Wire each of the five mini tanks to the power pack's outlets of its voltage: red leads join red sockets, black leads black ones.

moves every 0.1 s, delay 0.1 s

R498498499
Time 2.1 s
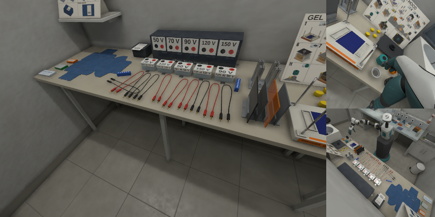C545 R656579274500600500538500592096t515488623i521606624m504606625r487607622l472604602e618556181 E523533

R498495499
R498489499e501512507
R499481498501500499500e499517515
R499472498e498515520
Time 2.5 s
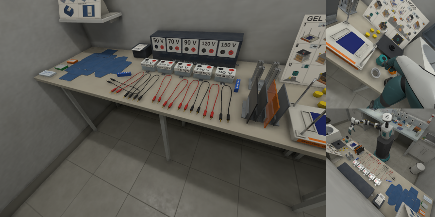C544 R657578275500600500538500592096t515488623i521606624m504606625r487607622l472604602e619562184 E523533

R498469498e497510524
R498466500e496503526
R498468500500500500500e495496523
R498474500e495491516
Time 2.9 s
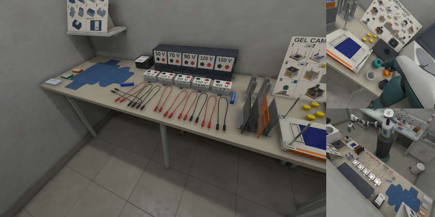C542 R659578279500600501539499592096t515488623i521606624m504606625r487607622l472604602e620575195 E523533

R499477500e495488512
R499476500e495486512
R499474500e495484511
R498477500e495483509
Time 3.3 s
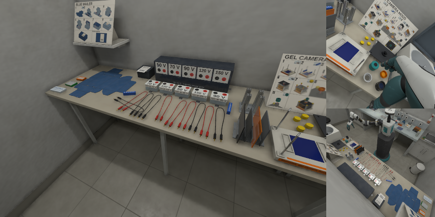C539 R661580284500600501539499592096t515488623i521606624m504606625r487607622l472604602e620581207 E523533

R499478500e495483508
R499477500e495482508
R499477500499500500500e495482508
R498480500e495481505
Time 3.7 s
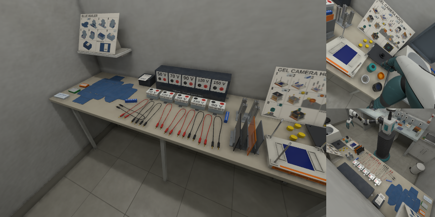C538 R663582288500600501539499592096t515488623i521606624m504606625r487607622l472604602e620585213 E523533

R498485500e495483502
Re497490499
R499498500
hold
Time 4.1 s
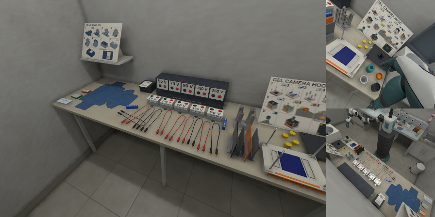C536 R664586291500600500539500592096t515488623i521606624m504606625r487607622l472604602e619587218 E523533

hold
hold
hold
Rm500499500
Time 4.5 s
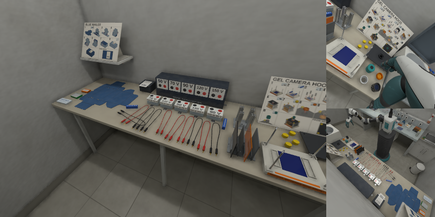C536 R664585291500600500539500592096t515488623i521606624m504606625r487607622l472604602e619587217 E523533

Ri498500500m500488501r500494501l500499500
Ri496500500m500457488r500467498l502482507
Ri495500500m502442464r502439474l505451500
Rm502458455r502446453l507438474
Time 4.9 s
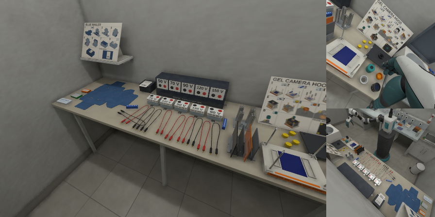C536 R664585291500600500539500592081t515488623i517606624m504562611r486568617l473581609e619587217 E523533

Ri498500500m502482467r504471452l505458454
Rm501496486r502494474l503487462
Rm500498493r500499492l501500483
Rm500499495r500500495l501500494
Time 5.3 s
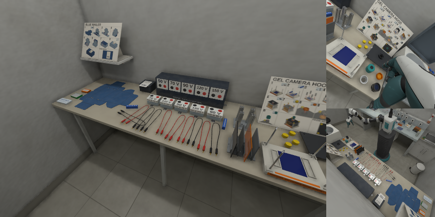C536 R664585291500600500539500592072t515488623i515605624m506544579r490540571l478539564e619587217 E523533

Rm500500497l500500496
R499497500r500500498l500500498
R500496501501500498500r500501499l500500499
R502494502502501496500
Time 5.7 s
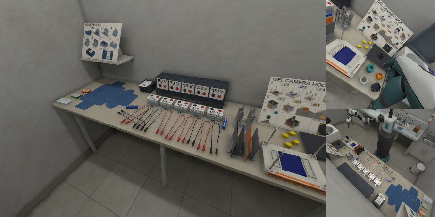C536 R664585291500600500539500592072t515488623i515606624m506544575r490540567l479539560e619587218 E523533

R503493503502501493500
R504490504503502491500
R505488506504502489500
R507486507504502487500
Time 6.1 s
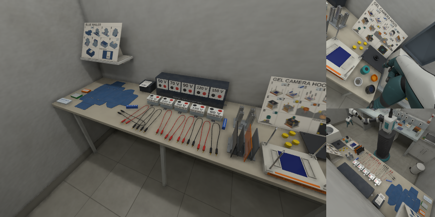C536 R666583292509600503541493591072t515488623i515606624m506544575r490540566l479539560e619587218 E523533

R507483507505501485500
R507480508506501483500
R506475508507502481500
R506472508507502479500
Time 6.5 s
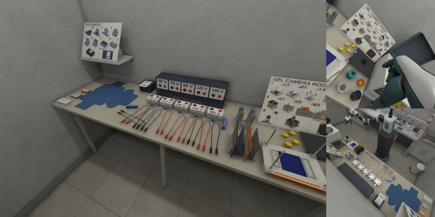C536 R670577295529595509540479589072t515488623i515606624m506544575r490540566l479539560e618589218 E523533

R504467508508502477500
R501463507508501474500
R498459506509501472500
R496459503507501471500
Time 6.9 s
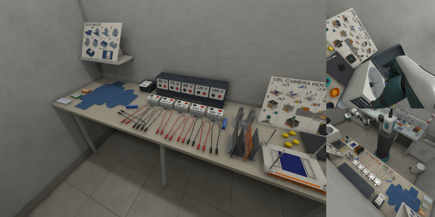C536 R673562299560578518530457585072t515488623i515606624m506544575r490540566l479539560e617592219 E523533

R497462500504501469500
R500470496499502467500
R503479493494504465500
R503484492489505463500
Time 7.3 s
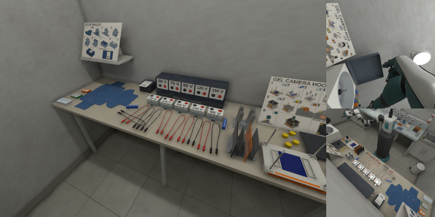C536 R675550298587547517512448584072t515488623i515606624m506544575r490540566l479539560e615596218 E523533

R499485492485506462500
R493485494483506460500
R486486497481506459500
R479488500479505458500
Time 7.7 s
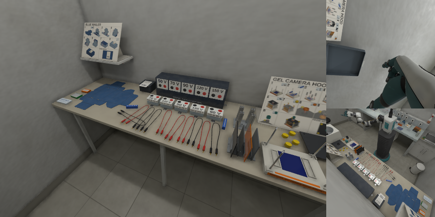C536 R674544295600508506497462592072t515488623i515606624m506544575r490540566l479539560e613601215 E523533

R473490503478505458500
R467494507476505457500
R461499511475505457500
R455505516474504456500
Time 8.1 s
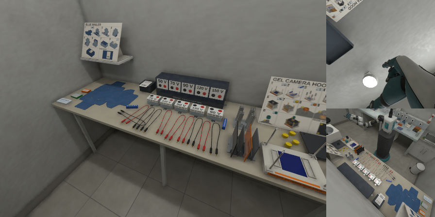C536 R664540297589456505491495599072t515488623i515606624m506544575r490540566l479539560e609606210 E523533

R450511519473503456500
R447520522472503456500
R444528523471502457500
R443536524471501457500
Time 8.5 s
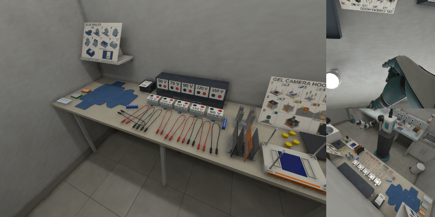C536 R642546306548417529506536593072t515488623i515606624m506544575r490541566l479539560e604612202 E523533

R441539524472500456500
R439539523472499452500
R436536522473498448500
R435533520474497444500
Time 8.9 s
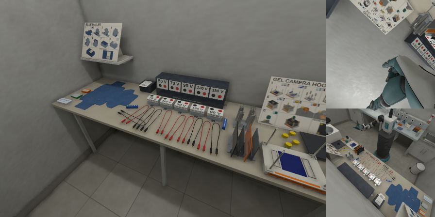C536 R618562316496420560535555576072t515488623i515606624m506544575r490541566l479539560e601613197 E523533

R439534517475496443500
R446538513476495443500
R455543509478495444500
R465546504479495447500
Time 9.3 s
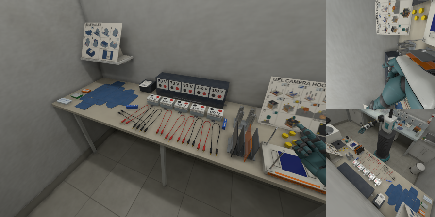C536 R598576321452456576564542564072t515488623i515606624m506544575r490541566l479539560e603611195 E523533

R474548501480495451500
R483548498481496454500
R491546496482496458500
R498543493483496460500
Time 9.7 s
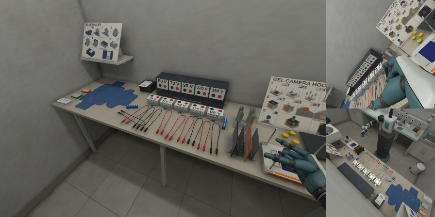C536 R589600321438519576578509561072t515488623i515606624m506544575r490541566l479539560e604609194 E523533

R503538492484496464500
R506534491485496468500
R508529492487497472500
R509525492488497476500
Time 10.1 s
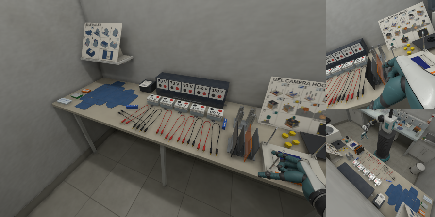C536 R592615318451558566574488566072t515488623i515606624m506544575r490541566l479539560e605608193 E523533

R509520492490498479500
R509515492491498483500
R507512494493499486500
R506508496495499490500
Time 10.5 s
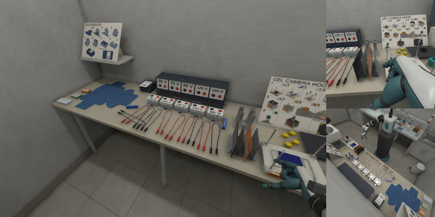C536 R595622315464574557569479569072t515488623i515606624m506544575r490541566l479539560e605607192 E523533

R503505497497500494500
hold
hold
hold
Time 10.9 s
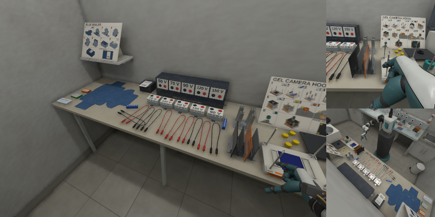C536 R597625314470578555567477570072t515488623i515606624m506544575r490541566l479539560e605607192 E523533

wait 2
R498497501
hold
R498497500
R498498500
hold
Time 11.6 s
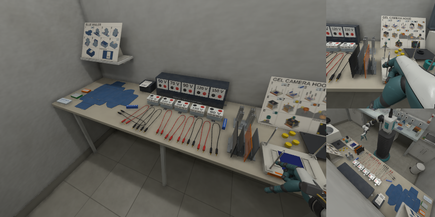C536 R597624314470578555567477570072t515488623i515606624m506544575r490541566l479539560e605607192 E523533

hold
hold
B501503501
B503508502
B506515503
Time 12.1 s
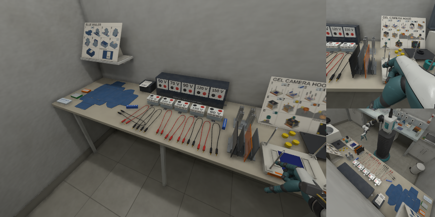C536 R597624314470578555568477570072t515488623i515606624m506544575r490541566l479539560e605607193 E523533

B508521505
B511527507
B513532508
B515537509
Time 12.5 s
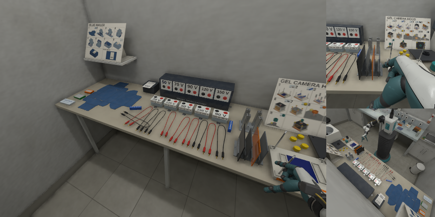C536 R596624314470578555567477570072t515488623i515606624m506544575r490541566l479539560e603608195 E523533

B516542510
B518547512
B520552513
B522556514
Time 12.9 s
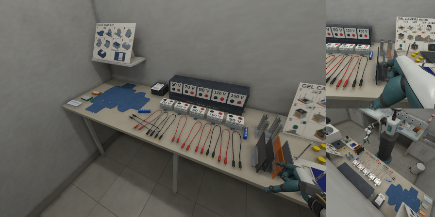C536 R596624314469578555567477570072t515488623i515606624m506544575r490541566l479539560e604608193 E523533

B523559514
B524563515
B525565516
B526568517
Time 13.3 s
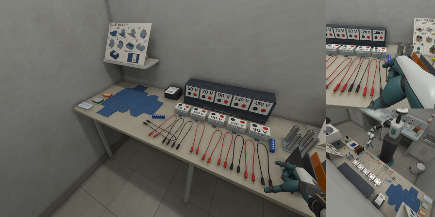C536 R596624314470578555567477570072t515488623i515606624m506544575r490541566l479539560e605608193 E523533

B526569517
B527572517
B528572517
B528573518
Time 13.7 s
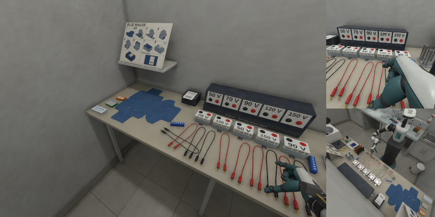C536 R597624314470578555567477570072t515488623i515606624m506544575r490541566l479539560e605607193 E523533

B527573518
B528573518
B527571517
B527570517
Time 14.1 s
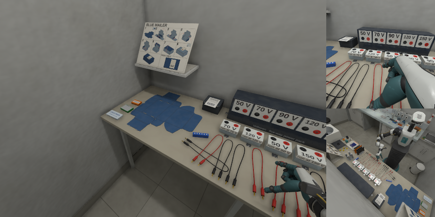C536 R597624314470578555567477570072t515488623i515606624m506544575r490541566l479539560e605607192 E523533

B525567517
B525565516
B524563515
B523558514
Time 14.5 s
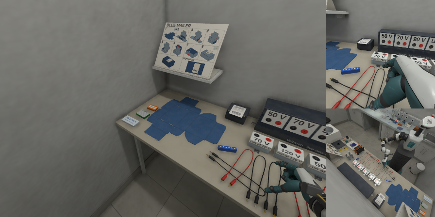C536 R597624314470578555567477570072t515488623i515606624m506544575r490541566l479539560e603607195 E523533

B521555514
B519550513
B518547511
B516542510
